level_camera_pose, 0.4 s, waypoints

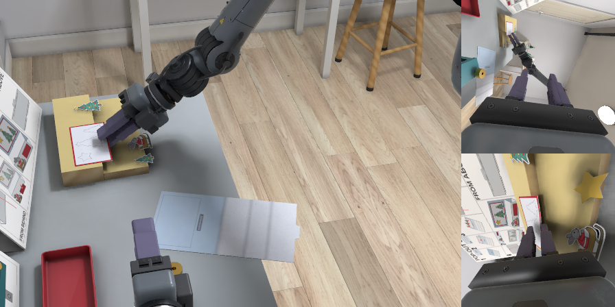R -236 858 1053, -78 58 -22, 56 81 16, 16. L -103 670 601, -22 0 98, 0 -100 0, 41. Camera 911, 1 65 76, 100 -2 0
R441715513422558478556581516016 L474668400478500598500400500041

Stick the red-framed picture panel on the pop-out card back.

R441714513421558478555582516016
